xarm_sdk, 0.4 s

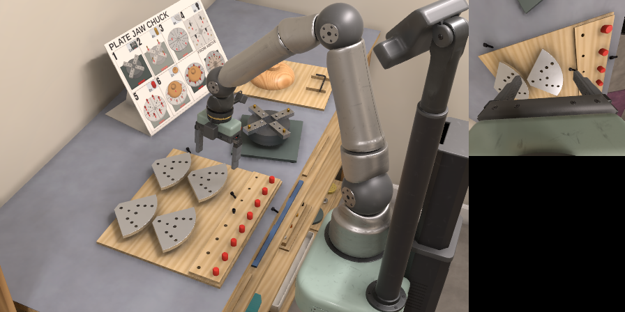R 455 -64 95, 2 11 -99, -98 19 0, 107. Base. Camera -130 1112 1205, 32 -70 -65, -91 -42 0
arm.set_servo_cartesian([455.3, -64.2, 95.0, -179.9, 6.4, -100.8])
arm.set_gripper_position(830)
base.move(0.0, 0.0, 0.0)

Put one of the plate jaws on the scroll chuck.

arm.set_servo_cartesian([462.5, -8.8, 65.5, -179.8, 0.1, -90.2])
